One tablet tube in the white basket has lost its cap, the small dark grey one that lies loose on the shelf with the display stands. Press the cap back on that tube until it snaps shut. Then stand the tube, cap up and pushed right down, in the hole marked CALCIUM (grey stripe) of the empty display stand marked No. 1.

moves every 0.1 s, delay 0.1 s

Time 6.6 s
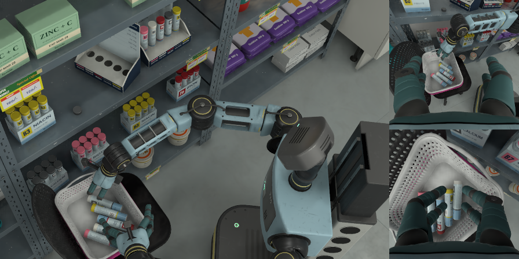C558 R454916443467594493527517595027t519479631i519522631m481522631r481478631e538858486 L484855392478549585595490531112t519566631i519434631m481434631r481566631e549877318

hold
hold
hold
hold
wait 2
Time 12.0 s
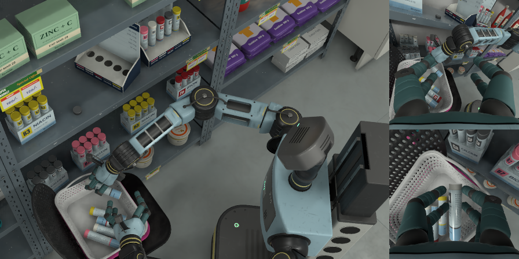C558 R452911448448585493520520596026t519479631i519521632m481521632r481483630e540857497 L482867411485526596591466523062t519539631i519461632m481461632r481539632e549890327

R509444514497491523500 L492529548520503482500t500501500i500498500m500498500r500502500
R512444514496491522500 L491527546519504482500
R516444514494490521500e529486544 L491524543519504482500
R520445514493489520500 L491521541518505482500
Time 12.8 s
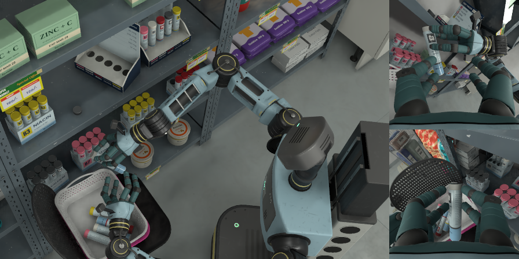C558 R460877456421553470487533594026t519479631i519521632m481521632r481484630e556848525 L476881438498488599572431493062t519539631i519461631m481461631r481539631e547902353

R514473508495491508500 L497504519510504490500
R510481505496493505500 L498502513507503493500
R505488503 L499501508
hold
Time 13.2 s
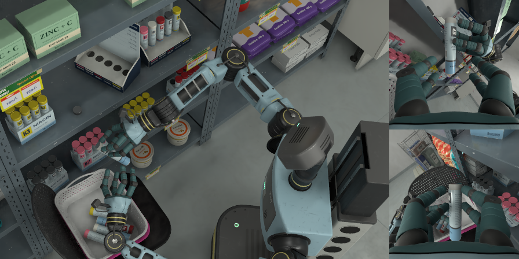C558 R464869458420544459475537590026t519479631i519521632m481521632r481484630e564848532 L474882444501477597564425482062t519539631i519461631m481461631r481539631e545900362

hold
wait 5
L501499499
R501500498 L501498498
R501500497
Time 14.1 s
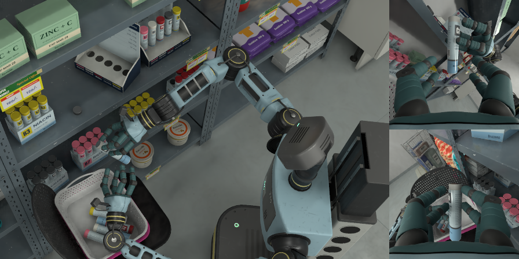C558 R464868459420544458474538589026t519479631i519521632m481522632r481484630e565848533 L474883444501476597563425481062t519539631i519461631m481461631r481539631e545900363

hold
hold
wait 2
L501499502t500495500i500505500m500505500r500495500
L501499505500500501500
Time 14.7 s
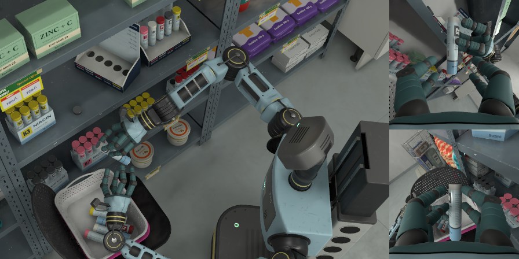C558 R464868458420544458474538589026t519479631i519521632m481522632r481484630e564848533 L474882444501476597563425481062t519539631i519461631m481461631r481539631e545900363

L501498511500500502500t500495500
L501498516499501503500t500495500i500505500m500505500r500495500
L501497520t500495500i500505500m500505500r500495500
L501497520499501502500t500495500i500505500m500505500r500495500
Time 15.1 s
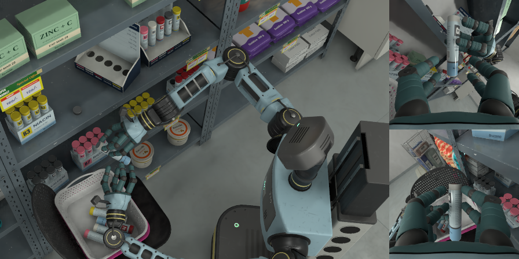C558 R464868458420544458474538589026t519479631i519521632m481522632r481484630e564848533 L474882447501477597564425481051t519533631i519466631m481466631r481534631e544899365

L501497518t500495500i500505500m500505500r500495500
L501497515500500501500t500495500i500506500m500506500r500494500
L501497511t500495500i500506500m500506500r500494500
L501497508t500494500i500506500m500506500r500494500
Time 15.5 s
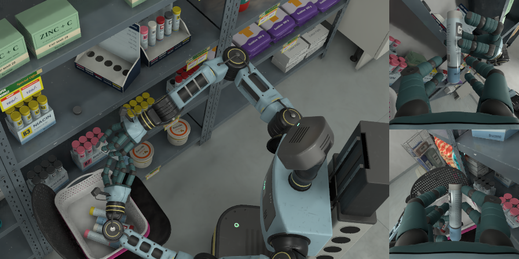C558 R464868458420544458474538589026t519479631i519521632m481522632r481484630e564848533 L474882453503477597565426481039t519527631i519471632m481471632r481529632e543896369

Lt500494500i500506500m500506500r500494500
Lt500494500i500506500m500506500r500494500
Lt500494500i500506500m500506500r500494500
Lt500497500i500506500m500506500r500494500
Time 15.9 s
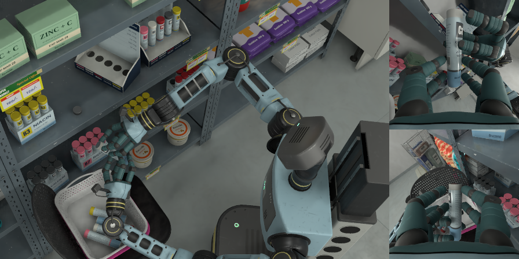C558 R464868458420544458474538589026t519479631i519521632m481522632r481484630e564848533 L474881455503477597565427481025t519520631i519478632m481478632r481522632e542896370

Lt500500499i500501499m500502499r500494499
Lt500490496i500514495m500514495r500487495
Ri500500499m500492498r500508497 Lt500481492i500527488m500527488r500475488
Ri500501500m500497499r500503499 Lt500475488i500536480m500536480r500466480
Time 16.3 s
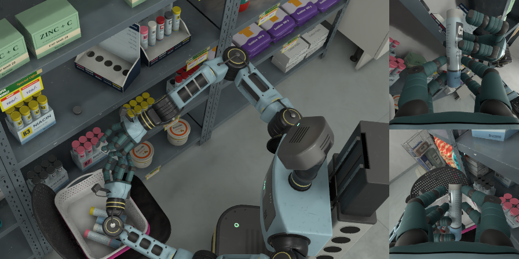C558 R464868458420544458474538589026t519479631i519521632m481522632r481483630e564848533 L474881455503477597565427481021t519518631i519481631m481481631r481518631e542896370

Rt500499500m500501500r500499500 Lt500477489r500467481
Rt500496500i500503500m500503500r500497500 Lr500468482
Rt500494500i500505500m500505500r500495500 Lt500478490
Ri500507500m500508499r500490500
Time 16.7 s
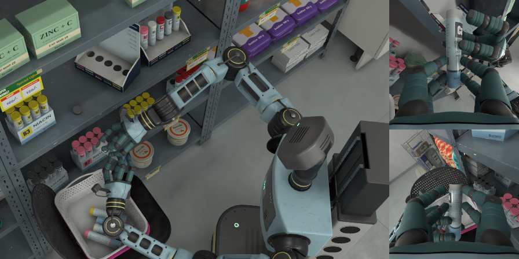C558 R464868458420544458474538589030t519476631i519523632m481524632r481481630e564848533 L474881455503477597565427481019t519517630i519481631m481481631r481516631e542896370

Rt500497500m500505499
Ri500503500m500502499
Rm500499499
R502498500r500499501
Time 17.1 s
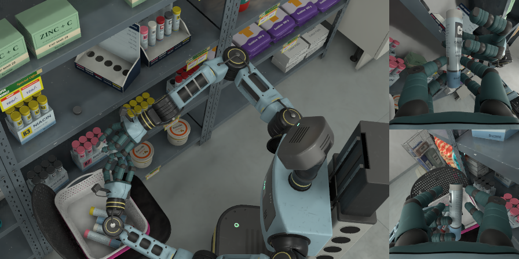C558 R464868458420544458474538589040t519472631i519528632m481529632r481473630e564848533 L474881455503477597565427481019t519517630i519481631m481482631r481516631e542896370

R503496501
R505492503
R507489506
R507483510502501501500
